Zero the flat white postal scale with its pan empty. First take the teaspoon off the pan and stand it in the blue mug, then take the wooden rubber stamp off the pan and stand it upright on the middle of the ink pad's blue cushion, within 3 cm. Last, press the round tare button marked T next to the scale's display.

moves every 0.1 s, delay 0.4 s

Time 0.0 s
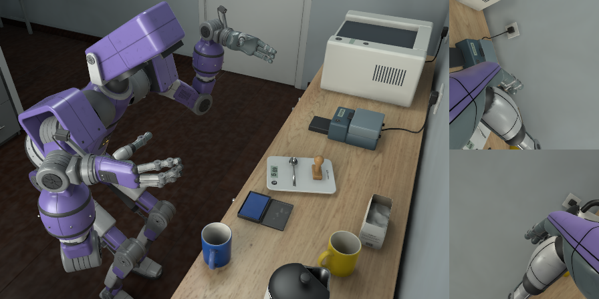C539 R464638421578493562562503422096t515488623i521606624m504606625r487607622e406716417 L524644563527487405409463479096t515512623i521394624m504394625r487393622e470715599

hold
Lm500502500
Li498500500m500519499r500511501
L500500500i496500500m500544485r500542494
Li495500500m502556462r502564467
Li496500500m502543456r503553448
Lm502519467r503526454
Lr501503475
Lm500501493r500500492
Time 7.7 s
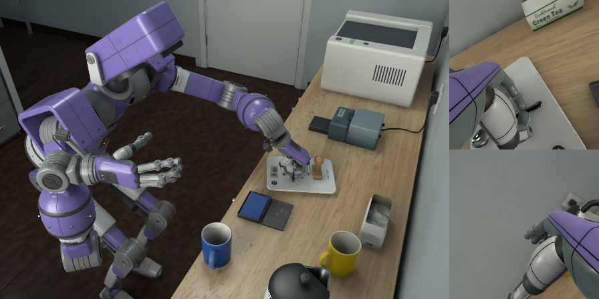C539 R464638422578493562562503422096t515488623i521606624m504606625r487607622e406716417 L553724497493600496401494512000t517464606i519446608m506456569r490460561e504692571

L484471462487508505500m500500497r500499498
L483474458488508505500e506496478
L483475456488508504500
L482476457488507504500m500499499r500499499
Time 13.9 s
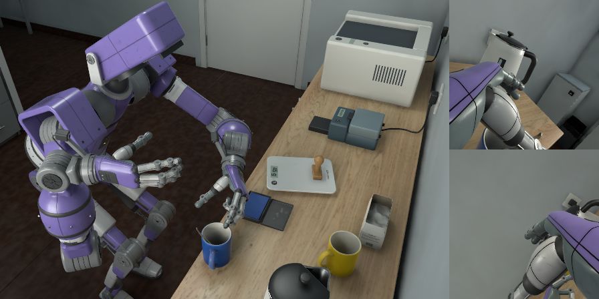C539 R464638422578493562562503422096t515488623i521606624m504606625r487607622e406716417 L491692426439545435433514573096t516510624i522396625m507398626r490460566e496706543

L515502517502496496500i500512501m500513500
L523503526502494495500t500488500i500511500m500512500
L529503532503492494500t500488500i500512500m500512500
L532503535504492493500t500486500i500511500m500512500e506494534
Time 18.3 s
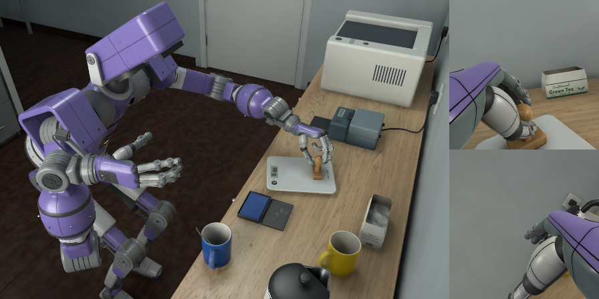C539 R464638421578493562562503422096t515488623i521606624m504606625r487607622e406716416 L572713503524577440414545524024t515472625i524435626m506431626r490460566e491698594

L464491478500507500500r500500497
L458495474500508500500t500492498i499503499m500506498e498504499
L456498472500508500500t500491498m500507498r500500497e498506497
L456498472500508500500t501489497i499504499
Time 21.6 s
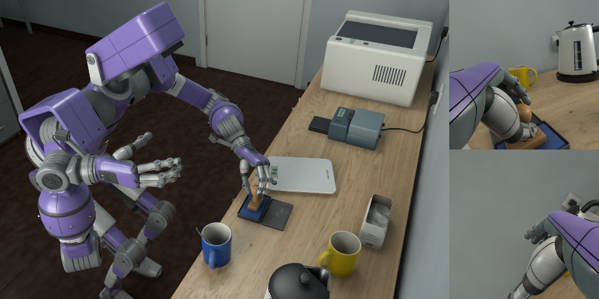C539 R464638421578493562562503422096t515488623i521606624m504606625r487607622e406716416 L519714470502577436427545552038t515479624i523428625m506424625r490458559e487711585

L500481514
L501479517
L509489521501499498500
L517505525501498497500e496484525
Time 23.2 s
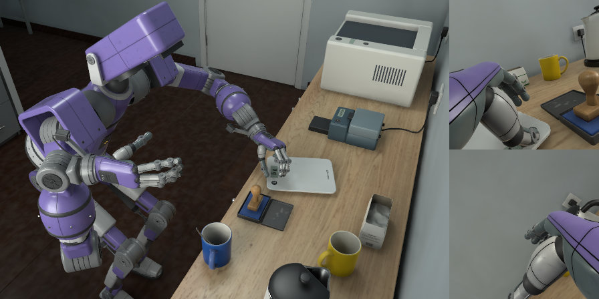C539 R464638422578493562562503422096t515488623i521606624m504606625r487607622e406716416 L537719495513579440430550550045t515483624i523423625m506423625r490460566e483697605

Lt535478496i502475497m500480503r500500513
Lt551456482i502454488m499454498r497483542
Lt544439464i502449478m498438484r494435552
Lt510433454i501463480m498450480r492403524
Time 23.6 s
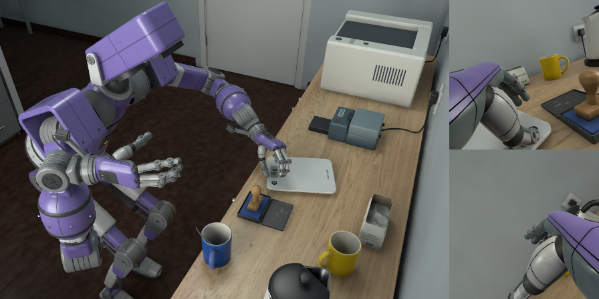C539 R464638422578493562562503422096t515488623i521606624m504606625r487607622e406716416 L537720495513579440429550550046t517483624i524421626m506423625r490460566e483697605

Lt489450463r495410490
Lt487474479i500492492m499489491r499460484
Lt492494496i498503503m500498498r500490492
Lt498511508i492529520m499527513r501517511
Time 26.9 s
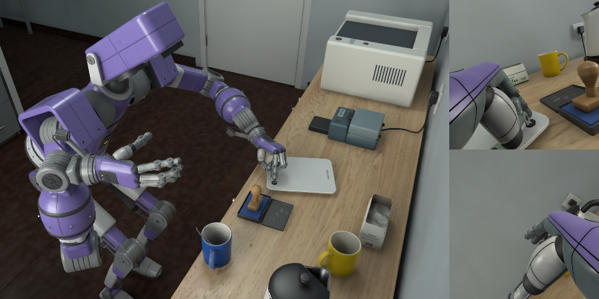C539 R464638421578493562562503422096t515488623i521606624m504606625r487607622e406716416 L537723495513579440429550550000t521456580i517452625m506456575r490460566e482698605

L497463511
L498470509e502475510
L498479506
L499488504
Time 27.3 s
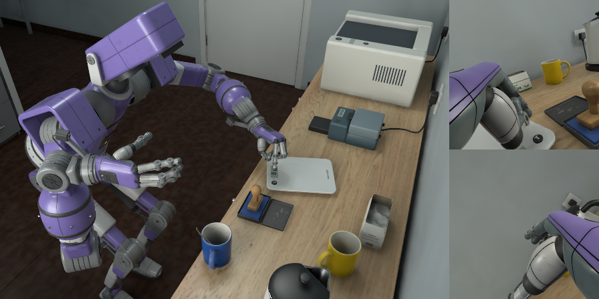C539 R464638422578493562562503422096t515488623i521606624m504606625r487607622e406716416 L536710499513579440429550550000t521456580i517452625m506456575r490460566e484689609

hold
hold
hold
Lt500500501i500499500
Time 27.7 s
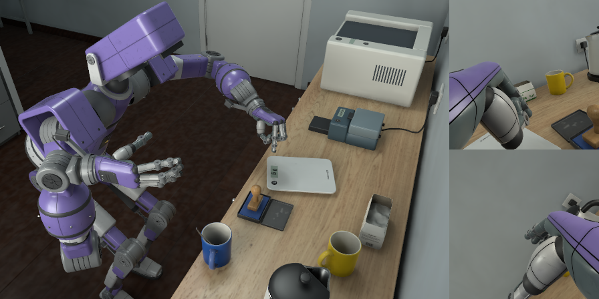C539 R464638421578493562562503422096t515488623i521606624m504606625r487607622e406716416 L535698502513579440429550550000t521456580i517452625m506456575r490460566e484682613

Lt500499511i499487503m500500507r500501503
Lt497513534i499469504m499491528r500503518
Lt495539542i501457502m498464546r498482546
Lt495551532i503460499m498440542r497448552
Lt497543512i505470495m499446522r498433536
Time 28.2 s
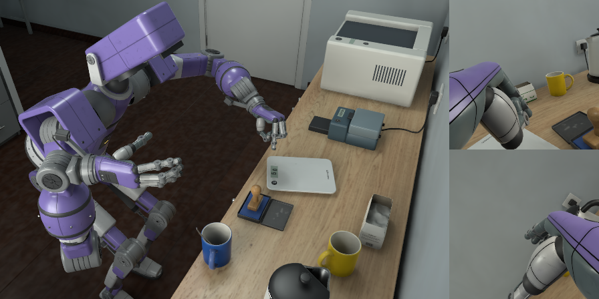C539 R464638422578493562562503422096t515488623i521606624m504606625r487607622e406716416 L535698502513579440429550550000t521456581i517451625m506456575r490460566e484682613

Lt499525499i503484496m500473504r499449511
Lm500489500
Lm500496500r500492498
hold
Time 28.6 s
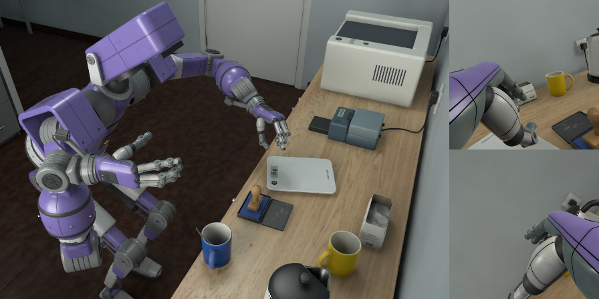C539 R464638422578493562562503422096t515488623i521606624m504606625r487607622e406716416 L535698502513579440429550550071t516496626i519405627m504414625r488432619e484682613

hold
hold
hold
hold
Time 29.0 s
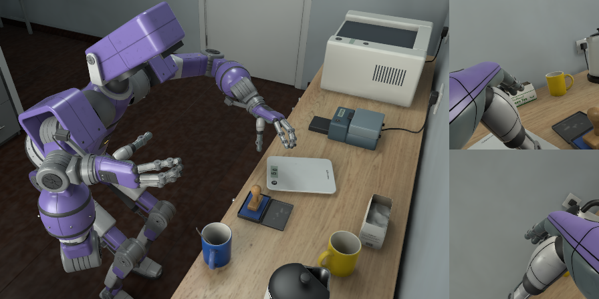C539 R464638422578493562562503422096t515488623i521606624m504606625r487607622e406716416 L535698502513579440429550550096t516512623i521397625m504394626r487394622e484682613

hold
hold
hold
hold
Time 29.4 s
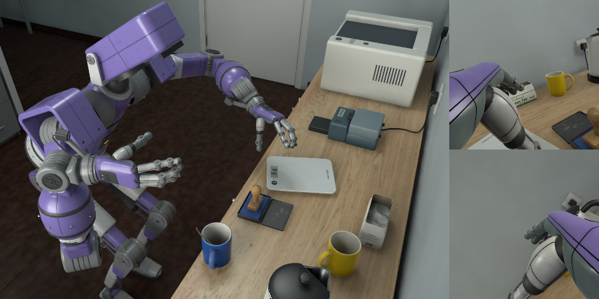C539 R464638422578493562562503422096t515488623i521606624m504606625r487607622e406716416 L535698502513579440429550550096t516512623i521397625m504394625r487393621e484682613

hold
hold
hold
hold
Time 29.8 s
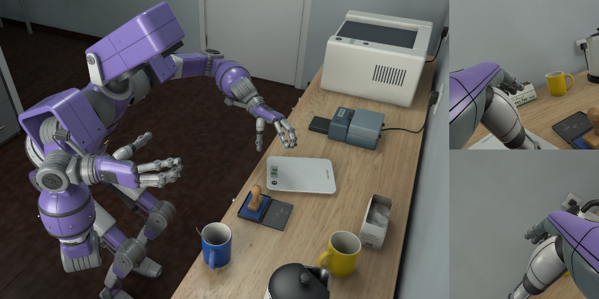C539 R464638422578493562562503422096t515488623i521606624m504606625r487607622e406716416 L535698502513579440429550550096t516512623i521397625m504394625r487393621e484682613

done
